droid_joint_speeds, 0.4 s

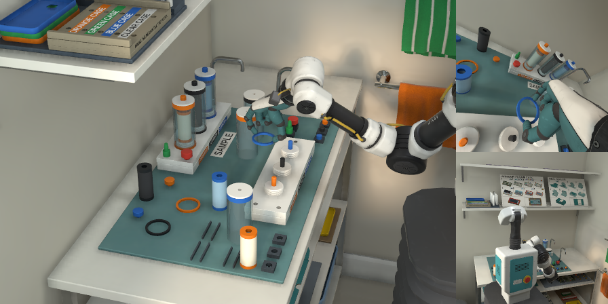R joints 19 34 117 14 -99 40, 478 -410 948, 2 0 -100, 84 -54 2, 32, tips 15 15 113, 15 77 115, 7 45 62, -10 42 56, -22 41 51. Torso joints 320. Base. Camera 373 1238 1889, 10 -85 -51, -99 -11 -1

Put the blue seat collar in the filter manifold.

[-0.44, 0.57, 0.15, 0.14, -0.12, 1.13, 0.83, -0.002, -0.003, 0.002, 0.000, 0.000, 0.000, 0.000, 0.000, 0.000, -0.002, 0.002, -0.001, 0.000, 0.000, 0.000, 0.000, 0.000, 0.000, 0.000]
